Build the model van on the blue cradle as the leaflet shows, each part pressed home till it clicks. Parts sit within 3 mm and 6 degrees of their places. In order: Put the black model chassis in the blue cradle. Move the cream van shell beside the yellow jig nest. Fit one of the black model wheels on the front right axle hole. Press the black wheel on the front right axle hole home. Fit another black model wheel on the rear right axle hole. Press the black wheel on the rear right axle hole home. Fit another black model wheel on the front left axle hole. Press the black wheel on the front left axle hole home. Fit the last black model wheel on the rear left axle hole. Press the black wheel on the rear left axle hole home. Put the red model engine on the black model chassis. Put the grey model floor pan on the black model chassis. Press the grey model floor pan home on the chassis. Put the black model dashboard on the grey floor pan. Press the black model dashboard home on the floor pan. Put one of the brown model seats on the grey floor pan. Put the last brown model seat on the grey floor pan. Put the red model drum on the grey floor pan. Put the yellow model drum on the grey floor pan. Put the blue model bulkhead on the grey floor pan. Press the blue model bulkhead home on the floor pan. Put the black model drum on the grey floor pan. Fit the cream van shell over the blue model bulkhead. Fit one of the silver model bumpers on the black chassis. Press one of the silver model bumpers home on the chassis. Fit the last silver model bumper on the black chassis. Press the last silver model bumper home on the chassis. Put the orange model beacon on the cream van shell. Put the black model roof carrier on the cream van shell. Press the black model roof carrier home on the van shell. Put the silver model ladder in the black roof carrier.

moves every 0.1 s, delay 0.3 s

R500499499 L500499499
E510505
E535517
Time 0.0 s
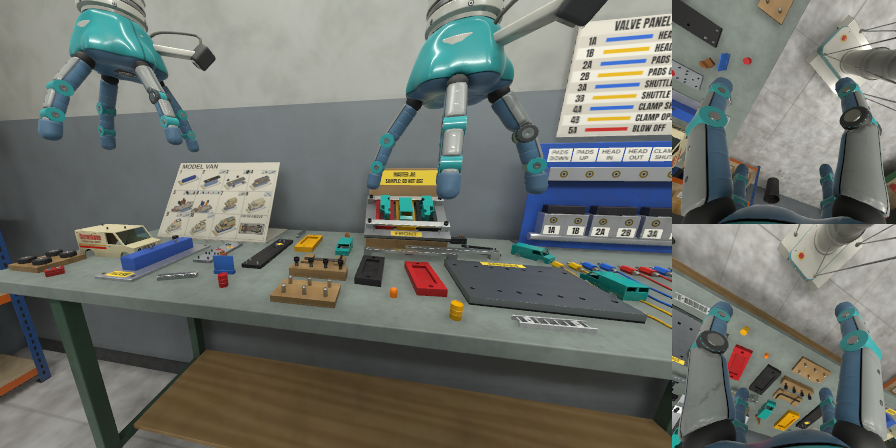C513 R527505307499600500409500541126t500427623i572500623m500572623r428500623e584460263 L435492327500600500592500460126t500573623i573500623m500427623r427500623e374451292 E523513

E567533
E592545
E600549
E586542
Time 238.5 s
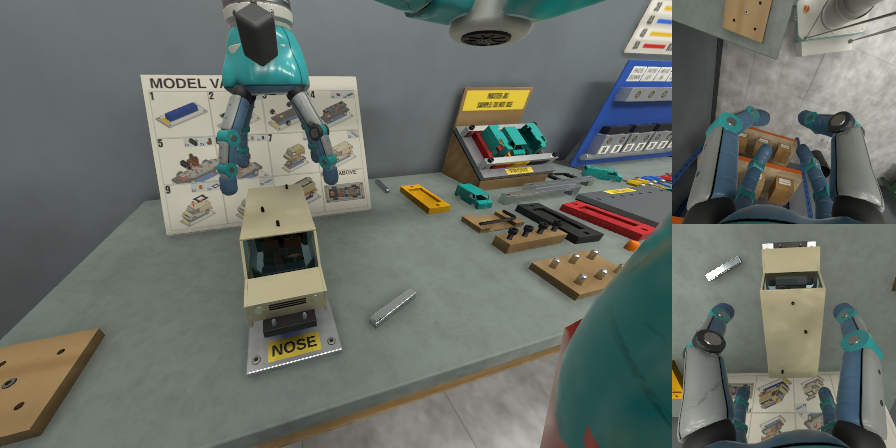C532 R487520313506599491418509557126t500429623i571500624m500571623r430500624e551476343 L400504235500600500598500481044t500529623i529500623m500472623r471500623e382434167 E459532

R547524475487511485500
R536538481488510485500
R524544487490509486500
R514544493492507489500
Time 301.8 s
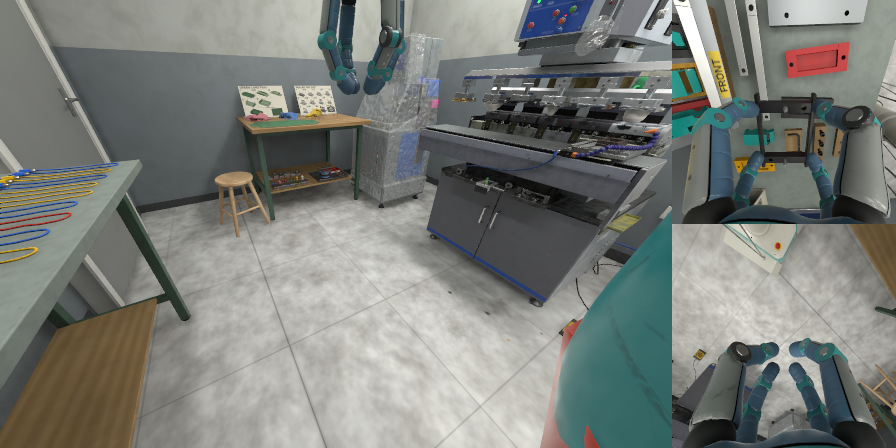C532 R507502324500600500456500590020t500483623i517500623m500517623r484500623e579449336 L374516212500600500535500594074t500546623i542500623m500458622r454500622e389444138 E459532

R500499499 L500499499500499500500i452497476m499548476r550497477 B430501596
Li452497476m499548476r550497477 B430501599
L501498500t500464488i452497476m499548476r550497477 B431501598
Li452497476m499548476r550496477 B433501597
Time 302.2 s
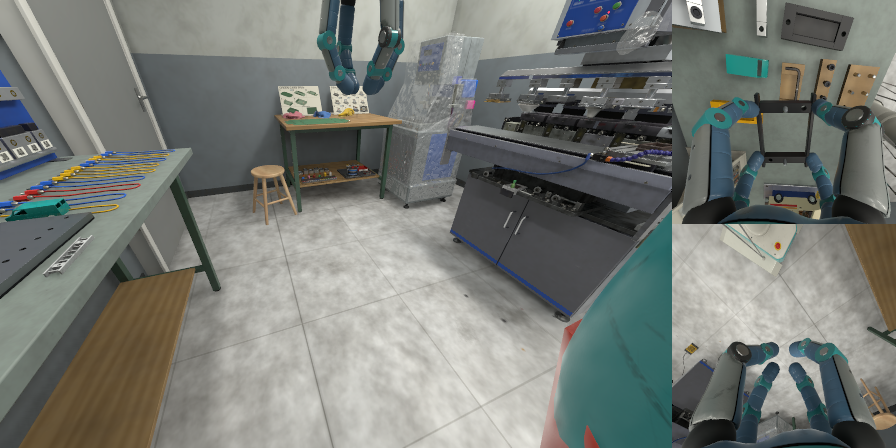C532 R507502324500600500456500590020t500483623i517500623m500517623r484500623e577449336 L374516211500600500535500594074t500546623i542500623m500458622r454500622e390444136 E459532

Li452496476m499548476r550496477 B435501596
R500499501 Li452496476m499548476r550496477 B437501593
Li452496476m499548476r550496477 B441502588
Li452496476m499548476r550496477 B446503584
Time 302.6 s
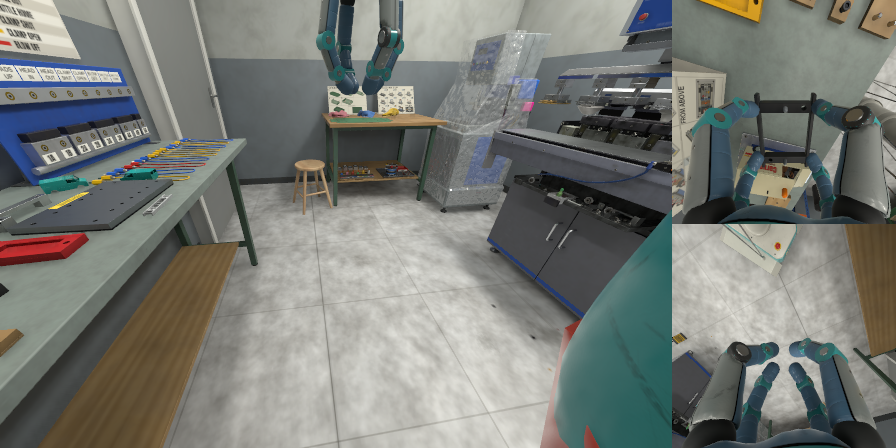C532 R507502324500600500456500590020t500483623i517500623m500517623r484500623e577449336 L374516211500600500534500594074t500546623i542500623m500458622r454500622e389444137 E459532

Li452496476m499548476r550496477 B451503579
Li452496476m499548476r550496477 B457503573
R501500501 Li452496476m499548476r550496477 B463503567
L500499502i452496476m499548476r550496477 B470503560
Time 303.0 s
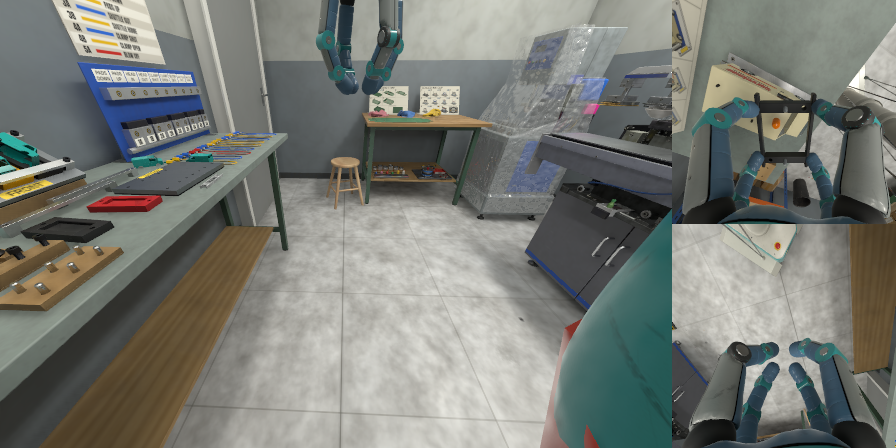C532 R507502324500600500456500590020t500483623i517500623m500517623r484500623e577449337 L374516211500600500534500594074t500546623i542500623m500458622r454500622e388444139 E459532

Li452496476m499548476r550496477 B478504552
Lt500465488i452496476m499548476r550496477 B486504542
R500499501 Li452496476m499548476r550496477 B493505528
L500499502499501500500i452496476m499548476r550496477 B500505521
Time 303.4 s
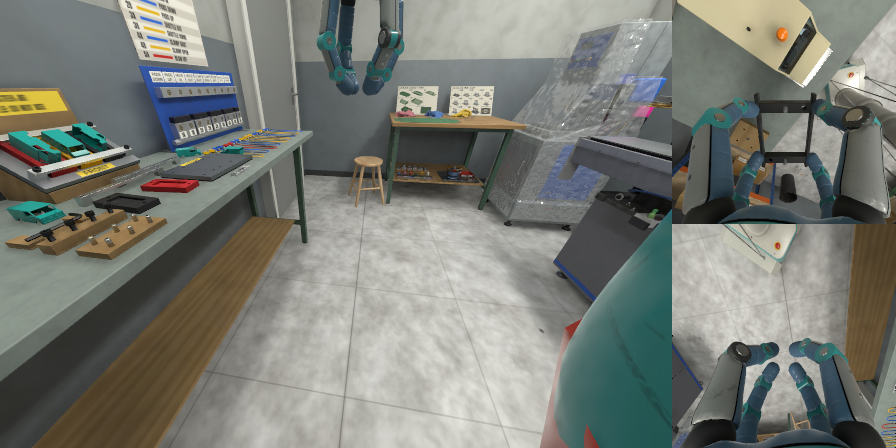C532 R507502324500600500456500590020t500483623i517500623m500517623r484500623e577449338 L374516212500600500534500594074t500546623i542500623m500458622r454500622e386444141 E459532

Li452496476m499548476r550496477 B506506522
L499500501500500500500i452496476m499548476r550496477 B511507526
Li452496476m499548476r550496477 B516507529
Li452496476m499548476r550496477 B521508532
